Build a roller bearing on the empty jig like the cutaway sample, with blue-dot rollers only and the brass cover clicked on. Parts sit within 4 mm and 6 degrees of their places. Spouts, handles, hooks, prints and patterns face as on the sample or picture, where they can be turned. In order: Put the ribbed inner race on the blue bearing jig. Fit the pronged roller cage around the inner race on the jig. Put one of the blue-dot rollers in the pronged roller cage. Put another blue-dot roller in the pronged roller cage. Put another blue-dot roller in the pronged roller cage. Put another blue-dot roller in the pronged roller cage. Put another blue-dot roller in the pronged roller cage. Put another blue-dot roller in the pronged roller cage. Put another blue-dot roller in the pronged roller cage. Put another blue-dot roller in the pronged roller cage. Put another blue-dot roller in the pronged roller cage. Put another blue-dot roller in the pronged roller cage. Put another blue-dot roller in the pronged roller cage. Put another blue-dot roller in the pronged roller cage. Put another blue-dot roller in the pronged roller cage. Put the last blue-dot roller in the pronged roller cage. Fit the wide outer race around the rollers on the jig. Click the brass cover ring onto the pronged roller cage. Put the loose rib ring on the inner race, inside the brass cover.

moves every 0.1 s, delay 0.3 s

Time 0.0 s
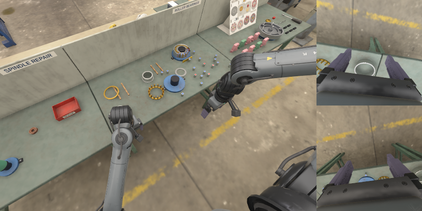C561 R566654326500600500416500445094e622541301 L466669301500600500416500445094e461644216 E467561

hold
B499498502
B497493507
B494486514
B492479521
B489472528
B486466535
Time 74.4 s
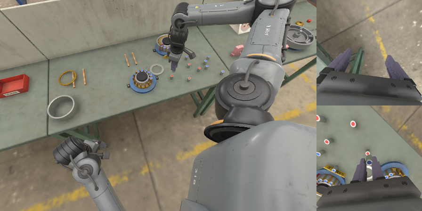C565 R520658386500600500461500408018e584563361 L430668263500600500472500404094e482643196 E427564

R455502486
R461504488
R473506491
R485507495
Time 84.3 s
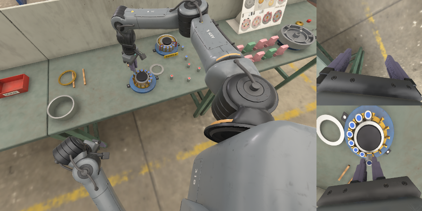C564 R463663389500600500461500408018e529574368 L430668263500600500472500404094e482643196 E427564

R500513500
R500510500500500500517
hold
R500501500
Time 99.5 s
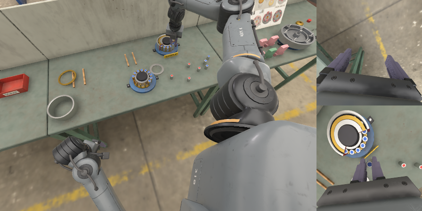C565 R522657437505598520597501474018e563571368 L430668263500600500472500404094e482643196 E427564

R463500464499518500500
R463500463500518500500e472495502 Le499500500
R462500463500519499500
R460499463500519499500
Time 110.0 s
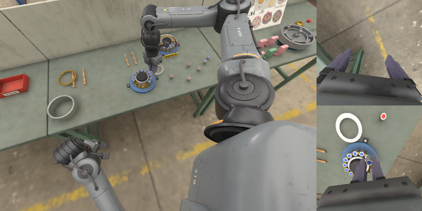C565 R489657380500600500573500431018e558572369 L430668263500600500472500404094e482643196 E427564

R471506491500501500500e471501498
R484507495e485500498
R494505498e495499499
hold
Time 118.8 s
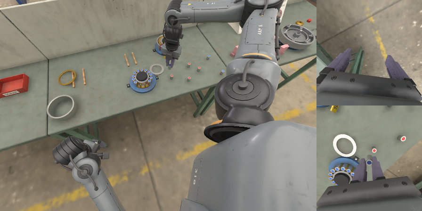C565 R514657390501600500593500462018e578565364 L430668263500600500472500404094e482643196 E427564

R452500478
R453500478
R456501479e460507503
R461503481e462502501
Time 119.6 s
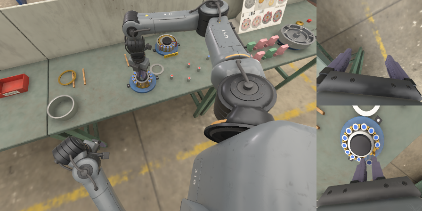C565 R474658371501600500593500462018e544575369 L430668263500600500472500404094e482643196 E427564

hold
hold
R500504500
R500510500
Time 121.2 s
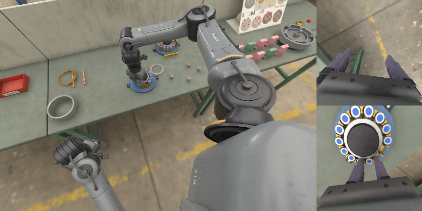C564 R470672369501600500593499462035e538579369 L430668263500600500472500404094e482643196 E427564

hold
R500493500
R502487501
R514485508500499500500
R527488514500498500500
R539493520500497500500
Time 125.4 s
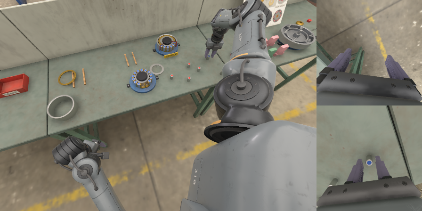C565 R589679433500600500600500501035e576572364 L430668263500600500472500404094e482643196 E427564

hold
hold
hold
hold
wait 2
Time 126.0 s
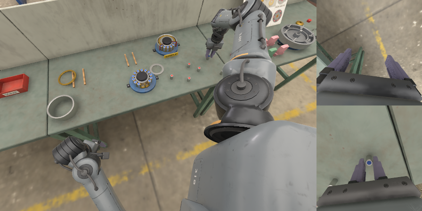C564 R589679433500600500600500501019e576572364 L430668263500600500472500404094e482643196 E427564

R500493500500500500490
R500484500
R500469500
R498458499
R486459492
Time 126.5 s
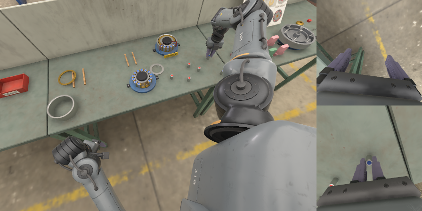C565 R589677433500600500600500501018e577571364 L430668263500600500472500404094e482643196 E427564

R472466484
R461479478
R455493474
R452500473e512500493
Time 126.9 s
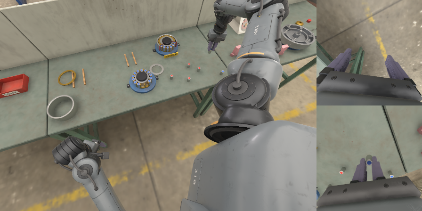C564 R585661431500600500600500501018e583563361 L430668263500600500472500404094e482643196 E427564

R451500473e509503495
R451500473e502501499
R452500473e497501502
R453500473e496503503
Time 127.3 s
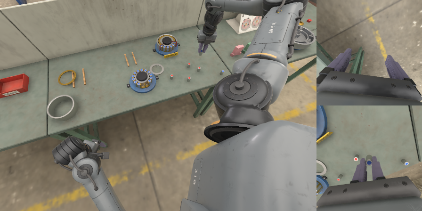C565 R565657420500600500600500501018e590558357 L430668263500600500472500404094e482643196 E427564

R453500473e493506505
R452500474
R452500474
R452500473
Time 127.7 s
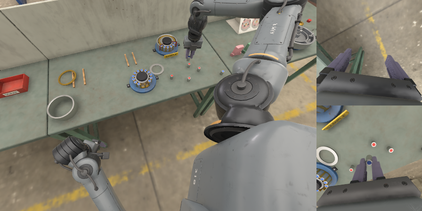C565 R544657407501600500600499501018e590559357 L430668263500600500472500404094e482643196 E427564

R452500473
R452500473
R452500473
R453500473
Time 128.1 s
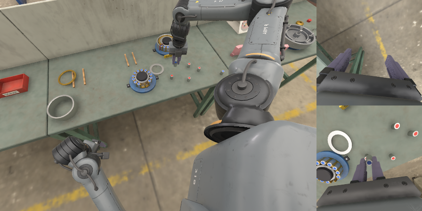C564 R523657395500600500600500501018e584562361 L430667263500600500472500404094e482643196 E427564

R452500474
R452499474
R453500474
R455502474
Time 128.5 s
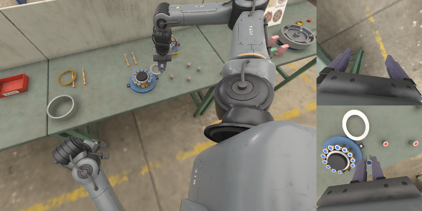C565 R502657383500600500600500501018e571567366 L430667263500600500472500404094e482643196 E427564

R460504477e461510504
R472506484
R484507492
R494506497
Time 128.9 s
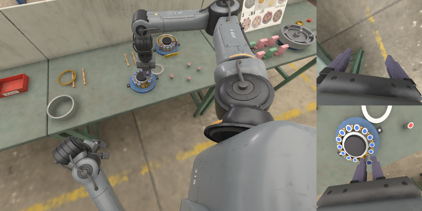C565 R482658372500600500600500501018e554574369 L430667263500600500472500404094e482643196 E427564

hold
hold
hold
R500504500
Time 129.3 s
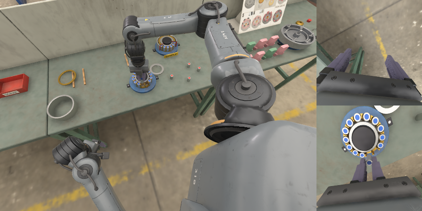C565 R476660368500600500600500501018e546576369 L430667263500600500472500404094e482643196 E427564

R500510500
R500514500
R501515500
R500515500
R500514500
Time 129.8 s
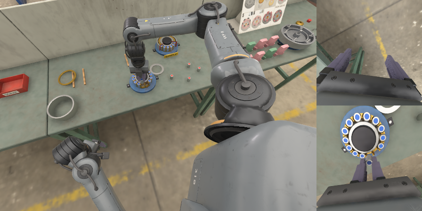C564 R475662368500600500600500501018e545577369 L430667263500600500472500404094e482643196 E427564

R500512500
R500510500500500500517
R500506500
hold
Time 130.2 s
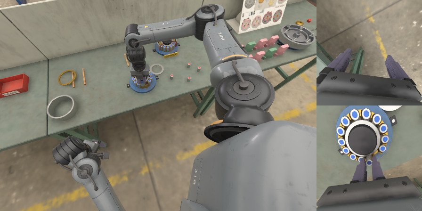C564 R476669368500600500600500501018e544579369 L430667263500600500472500404094e482643196 E427564

hold
hold
hold
hold
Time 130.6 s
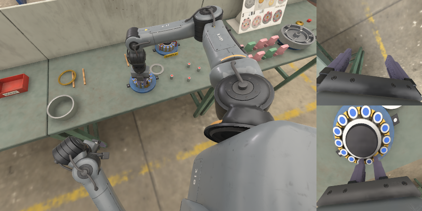C564 R476672368500600500600500501033e544579369 L430667263500600500472500404094e482643196 E427564

hold
R500493500
R502486500
R514485503
R529488507500499500500
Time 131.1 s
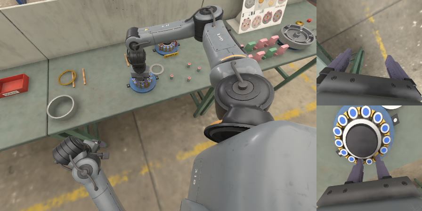C564 R476671368501600500600500501035e544579369 L430667263500600500472500404094e482643196 E427564

R542493510500498500500
R550498511500498500500
R552500511500498500500
R552500511500498500500
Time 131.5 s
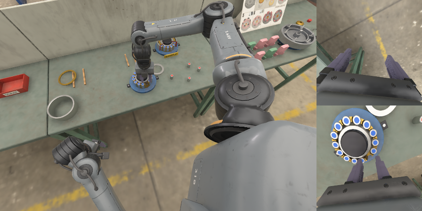C564 R484666370500600500600500502035e551576369 L430667263500600500472500404094e482643196 E427564

R552500511500498500500
R552500512499497500500e541482484
R552500512500497500500
R551500511500498500500
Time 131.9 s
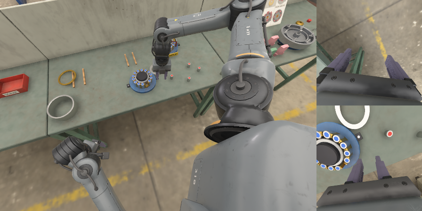C564 R507665375500600500600500505035e571568366 L430667263500600500472500404094e482643196 E427564

R552500511500498500500
R552500512500497500500
R552500512500497500500e525485480
R552500512500497500500e522489481
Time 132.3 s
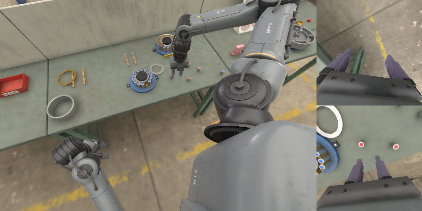C565 R530665381500600500600500509035e587559358 L430667263500600500472500404094e482643196 E427564

R552500512500497500500e520489481
R552500511500498500500e517490482
R552500512500498500500
R552500512500497500500
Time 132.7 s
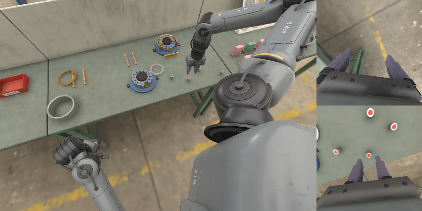C564 R553666386500600500599500514035e598553350 L430668263500600500472500404094e482643196 E427564

R552500512
R552500512501498500500
R552500511501498500500e507498492
R551501511500498500500e505501495
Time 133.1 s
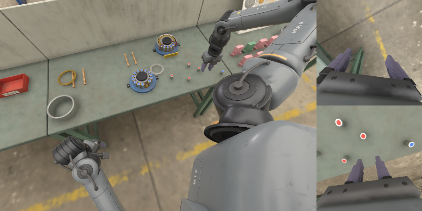C564 R576666391500600500598500518035e605548343 L430668263500600500472500404094e482643196 E427564

R545507510500498500500e502506500
R537513509500498499500e500511504
R522516505e499513506
R509515502500499500500e498509505
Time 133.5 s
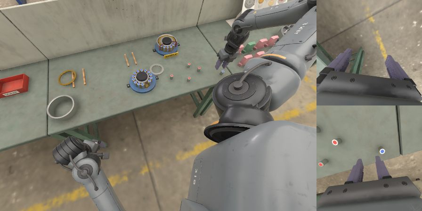C564 R599666397499600500598501521035e607547340 L430668263500600500472500404094e482643196 E427564

R501509500
hold
hold
hold
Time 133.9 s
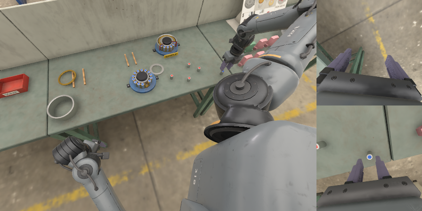C565 R607672398500600499597501523035e607551342 L430668263500600500472500404094e482643196 E427564

R501507501
R501514503
R500515502
R500512501
R500507500
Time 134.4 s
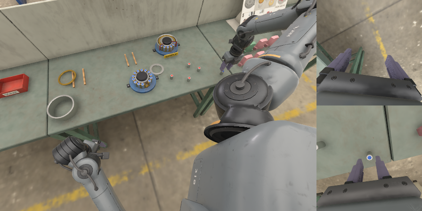C564 R607674399500600500597500523035e606552342 L430667263500600500472500404094e482643196 E427564

hold
R500500500
R500500500501500500477
hold
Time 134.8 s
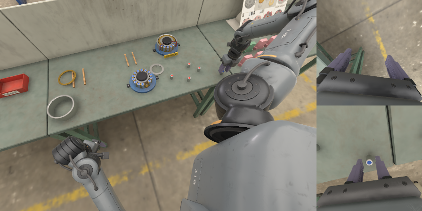C565 R607679399500600500597500523035e605556345 L430667263500600500472500404094e482643196 E427564

hold
hold
hold
hold
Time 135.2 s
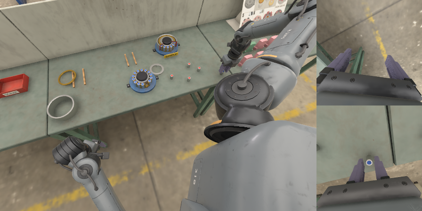C565 R607679399500600500597500523022e606556344 L430667263500600500472500404094e482643196 E427564

hold
R500500500500500500490
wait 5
R500493500
R500484500
R500470500499499500500
R497459500e503474488
R485458497500498500500e504474486
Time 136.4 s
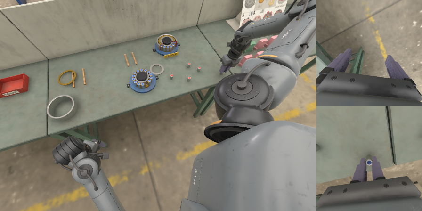C565 R607678399500600501597500523018e606555344 L430667263500600500472500404094e482643196 E427564

R471465493500498500500e502478488
R458480490500498500500
R450493489500498500500
R447499489499498500500
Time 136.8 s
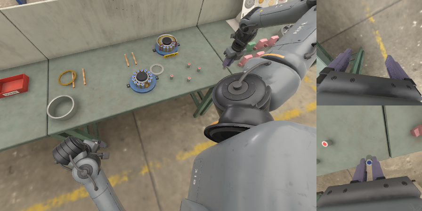C564 R604662399500600500597500525018e607545339 L430668263500600500472500404094e482643196 E427564

R447501488499498500500
R447501488500498501500e493505510
R447500488500498501500e493509511
R447500489500498500500e490510515
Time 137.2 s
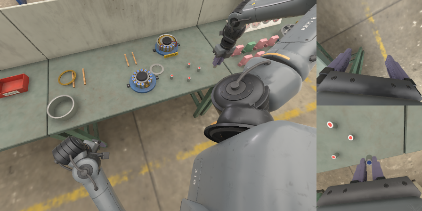C565 R584657394500600500596499528018e605541339 L430668263500600500472500404094e482643196 E427564

R447500489500498500500e486511518
R447500489500498500500e484512519
R447500488500498500500
R447500488500498501500
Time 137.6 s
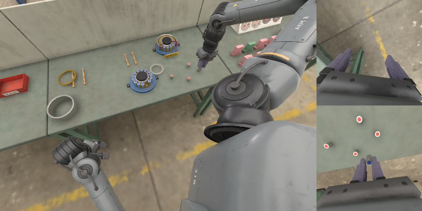C565 R561657388500600500595500531018e602544344 L430668263500600500472500404094e482643196 E427564

R447500488500498501500
R447500489500498500500
R447500489500498500500
R447500488500498500500
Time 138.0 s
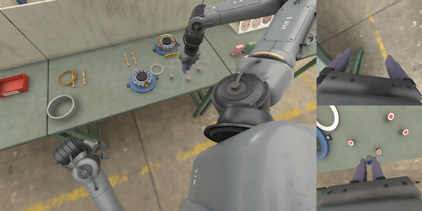C565 R537657383500600501594500533018e593550353 L430668263500600500472500404094e482643196 E427564

R447499488
R447500488500498500500
R447500489
R450502489500499500500
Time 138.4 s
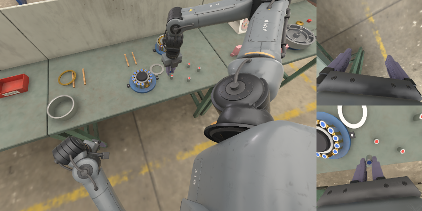C564 R514657378500600501593500536018e579559362 L430668263500600500472500404094e482643196 E427564

R456504490500499500500
R469506493
R482507496500499500500
R493505499
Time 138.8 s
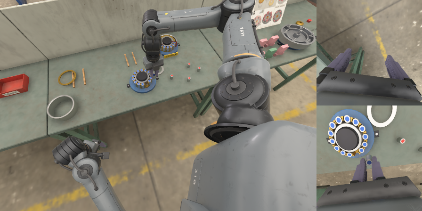C564 R491657372500600500592500538018e561572368 L430668263500600500472500404094e482643196 E427564

hold
hold
hold
R501505500
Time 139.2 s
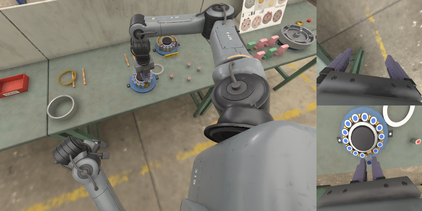C565 R481660370500600500592500540018e552578369 L430668263500600500472500404094e482643196 E427564

R501510500
R500514500
R499515500
R500515500
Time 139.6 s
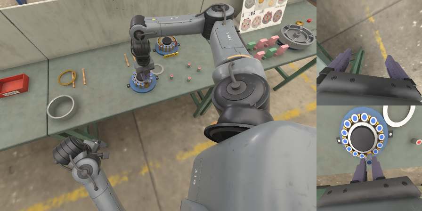C564 R482662370500600500592500540018e552578369 L430668263500600500472500404094e482643196 E427564

R500514500
R500512500
R500510500500500500517
R500506500
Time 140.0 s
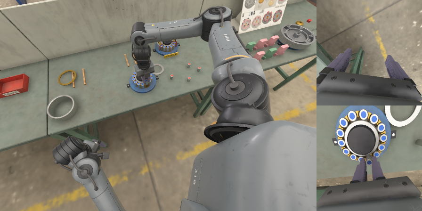C565 R481668370500600500592500540018e551580369 L430668263500600500472500404094e482643196 E427564

hold
hold
hold
hold
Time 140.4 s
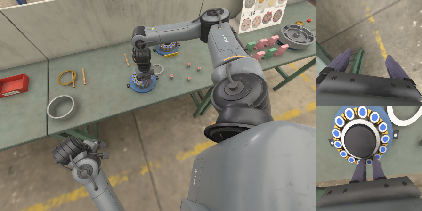C565 R481672370500600500592500540028e550581369 L430668263500600500472500404094e482643196 E427564

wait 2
R500496500
R500491500
R500484500
R501479500
R501482500
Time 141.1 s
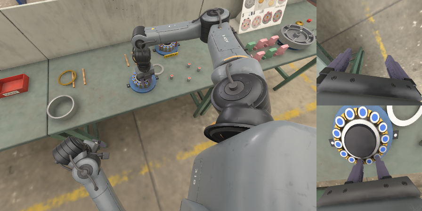C565 R481671370500600500592500540035e550581369 L430668263500600500472500404094e482643196 E427564

R500488500
hold
hold
R500500500
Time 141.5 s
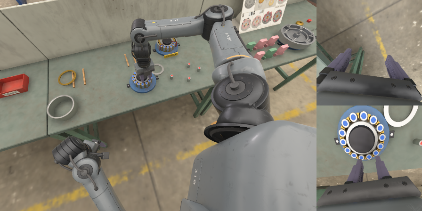C564 R482664370500600500592500540035e552578369 L430668263500600500472500404094e482643196 E427564

hold
B501501500
B504502502
B511505505
B519510508
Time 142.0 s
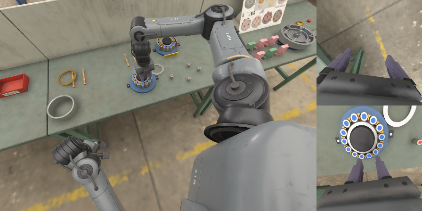C564 R482662370500600500592500540035e552578369 L430668263500600500472500404094e482643196 E427564

B528514512
B534519515
B539524518
B544529520
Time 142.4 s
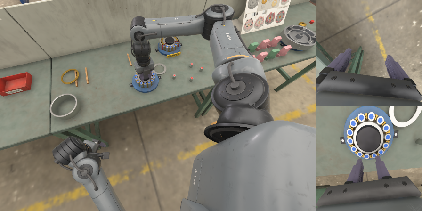C564 R482662370500600500592500540035e551578369 L431668263500600500472500404094e482643195 E427564

B549531522
B553533524
B556533525
B558533526
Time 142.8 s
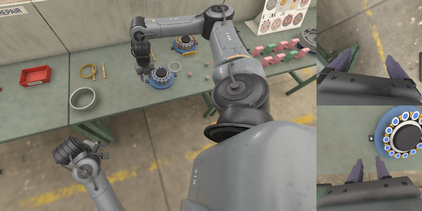C564 R482662370500600500592500540035e552578369 L431668263500600500472500404094e482643195 E427564

B559533526
B560532526
B559530525
B556529524
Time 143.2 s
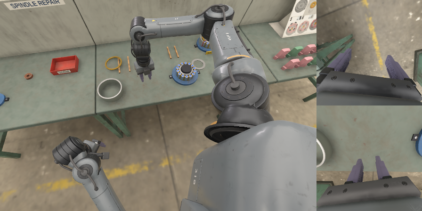C564 R482662370500600500592500540035e552578369 L430668263500600500472500404094e482643196 E427564

B552528523
B548525521
B542522518
B536519516
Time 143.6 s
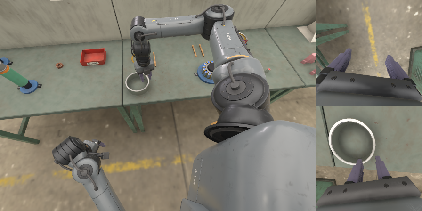C564 R481662370500600500592500540035e552578369 L430668263500600500472500404094e482643196 E427564

B530515513
B522511510
B514507506
B506503503
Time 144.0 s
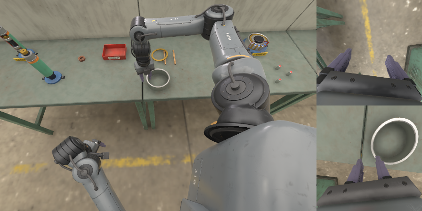C564 R481662370500600500592500540035e552578369 L430668263500600500472500404094e482643196 E427564

hold
hold
hold
hold
